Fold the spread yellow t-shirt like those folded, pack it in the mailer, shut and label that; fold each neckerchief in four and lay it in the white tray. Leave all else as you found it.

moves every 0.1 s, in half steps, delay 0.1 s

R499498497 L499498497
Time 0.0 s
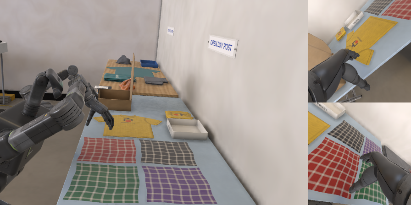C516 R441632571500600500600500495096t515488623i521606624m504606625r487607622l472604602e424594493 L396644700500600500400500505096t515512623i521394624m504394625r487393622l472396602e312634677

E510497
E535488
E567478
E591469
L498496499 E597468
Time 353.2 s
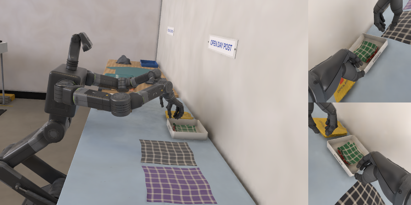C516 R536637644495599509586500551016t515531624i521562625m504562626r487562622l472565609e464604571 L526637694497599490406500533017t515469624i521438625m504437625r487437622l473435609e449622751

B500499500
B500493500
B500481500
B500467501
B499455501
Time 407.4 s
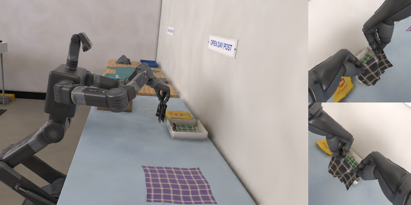C516 R521617657517596522589476539000t513543624i523548625m501550626r487547622l473549609e461597565 L519620679521596482405525520000t514462626i520447626m503449627r487453622l472451610e449625747

R562492503501500488500t504521491m503492496 L562492507501500488500
R564492503501500486500t505520492i500486494 L564492507501500488500
R564494503501502486500t506519493 L564492507501502486500
R562494505501502486500i502486495e512502527 L564494507501502486500
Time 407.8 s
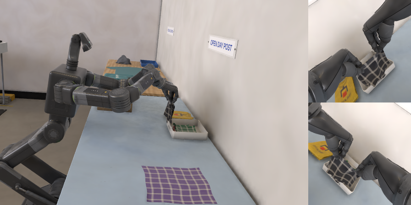C516 R534616658525594523586468539000t511543624i518550625m503551627r487547622l473549609e463598569 L532619680528594483407532520000t514462626i520447626m503449627r487453622l472451610e451624744

R562496505501500486500t506518493e512502529 L564496507501500486500
R562496505501500486500e512504529 L564498507501500486500
R562500505501500486500m501492496 L564498505501500484500
R562502505501500484500i498489495 L564502507501500484500
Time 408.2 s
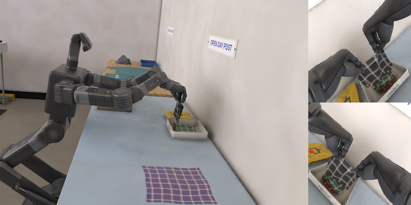C516 R547616659533592523583460539000t513542625i522548625m504551627r487547622l473549609e465599575 L546619682536592484411539522000t514462626i520447626m503449627r487453622l472451610e453622740

R564502505501500484500 L564502505501500484500
R564506505501500484500 L564504507501498484500
R562508505501500484500 L562506505501498484500
R562508505501500482500t504518493 L562508507501500482500
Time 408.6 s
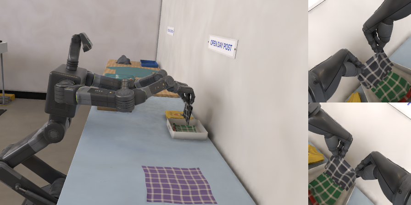C516 R561617660542588524579452539000t513542624i521549625m503551627r487547622l473549609e468601582 L559620683546588485415548522000t514462626i520447626m503449627r487453622l472451610e455621735

R560512505501502484500 L560510505501500482500
R558516505501502484500e506512551 L560512507501500482500
R556520504503500482500e508512555 L560518507499500482500
R554524504501500482500 L556524504499500484500
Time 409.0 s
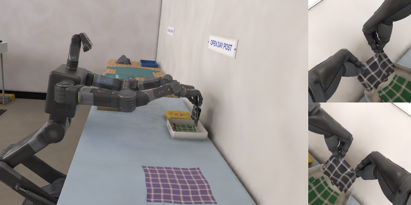C516 R574620661551582525573443537000t513542624i521549625m503551627r487547622l473549609e470604591 L572623685555582486421557523000t514462626i520447626m503449627r487453622l472451610e457619728

R544524503501500486500 L544524503501500486500
R530518502501500490500 L530516502501500490500
R514516501 L514516503500498494500
R502522500 L504520500
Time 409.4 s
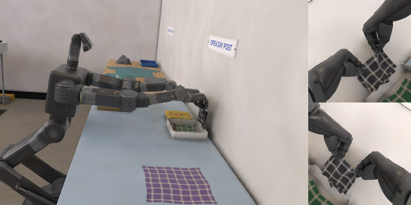C516 R583624662557578526568437537000t513542624i521549625m503551627r487547622l473549609e470607601 L582627685561578486426563523000t514462626i520448626m503449627r487453622l472451610e459616719

R496530500500502500500 L496530502500500500500
R490536499500502504500 L490536499500500504500
R480536498499500508500 L480538500499500508500
R472534498499500512500 L472536498499500512500
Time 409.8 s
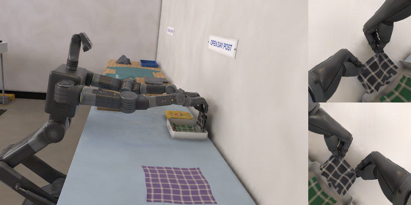C516 R583631662556578526569438537000t513542624i521549625m503551627r487547622l473549609e470610603 L582634685560578486425562523000t514462626i520448626m503449627r487453622l472451610e459617717

R466532497499500512500 L466534499499500514500
R466530497499500514500 L464532497499500514500
R464530497499500514500 L464530497499500514500
R464528497499500514500 L464530497499500514500e492520523
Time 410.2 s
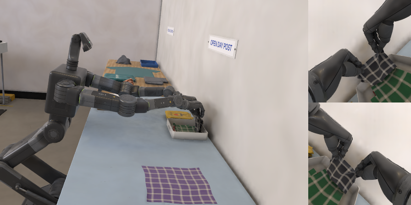C516 R577638662549583525575445537000t513542624i521549625m503551627r487547622l473549609e470613598 L576641685553583486420555522000t514462626i520448626m503449627r487453622l472451610e457624722

R464528497499500514500 L466528499499500514500
R464528497499500516500 L464528499499500516500
R466528497498498520500 L464528497499500518500
R466526497496498520500e499496490 L464528497498500520500
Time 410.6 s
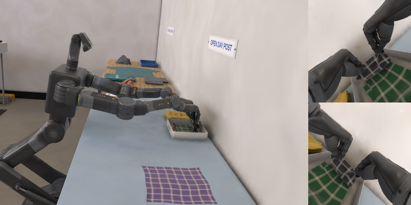C516 R570645661541588524580453537000t513542624i521549625m503551627r487547622l473549609e469615592 L569648684544588485414547521000t514462626i520447626m503449627r487453622l472451610e455628726

R466524497496500520500e501494492 L466526497498502520500
R464526497498500520500 L466528499498502520500
R464526497498500520500 L464526499498500520500
R464526497498500520500 L464526497498500520500
